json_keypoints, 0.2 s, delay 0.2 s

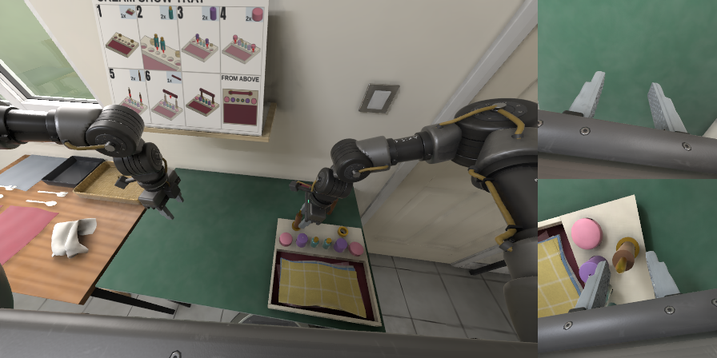R 447 -99 880, 2 25 -97, 99 -10 0, 46. L 425 322 952, 0 0 -100, 99 -10 0, 55. Base. Head 3 49. Camera 128 4 1444, 66 3 -75, 5 -100 0
{"right": {"points": [443.7, -128.9, 995.8, 413.8, -95.3, 879.8, 479.2, -102.1, 879.6]}, "left": {"points": [424.8, 321.7, 1071.6, 462.0, 318.0, 951.5, 387.2, 325.7, 951.6]}, "base": [0.0, 0.0, 0.000], "head": [0.050, 0.849]}

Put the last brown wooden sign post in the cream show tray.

{"right": {"points": [442.0, -165.2, 1005.8, 412.1, -131.6, 889.8, 477.5, -138.4, 889.6]}, "left": {"points": [424.7, 321.4, 1071.6, 462.0, 317.9, 951.6, 387.2, 325.5, 951.7]}}
